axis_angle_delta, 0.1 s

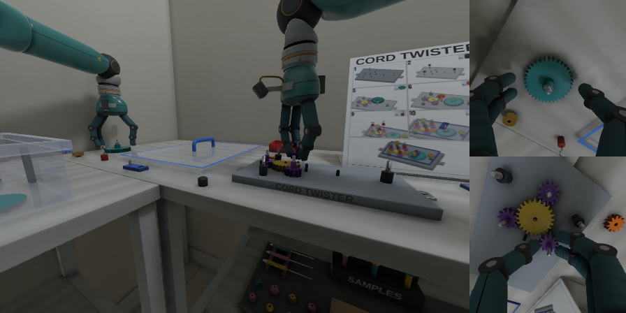R 512 86 47, 4 -7 -100, 84 55 0, 18, tips 0 -18 145, 12 17 146, -12 16 146. L 483 668 34, 0 1 -100, 60 -80 -1, 84, tips 0 51 146, 12 -50 147, -12 -50 147. Base. Head 28 12. Camera 169 44 103, 86 46 -21, 47 -88 0

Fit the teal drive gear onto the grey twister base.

right position: 0.0 -0.1 -0.4; gripper: 0.3; thumb: 0.0 0.8 -0.3; index: 0.0 -0.4 -0.1; middle: 0.0 -0.6 -0.2
left position: 0.0 -0.1 -1.6; rotation: -0.11 -0.94 -0.31 0.1; gripper: 8.5; thumb: 0.0 0.0 0.0; index: 0.0 0.0 0.0; middle: 0.0 0.0 0.0
base: 0.0 0.0 0.0
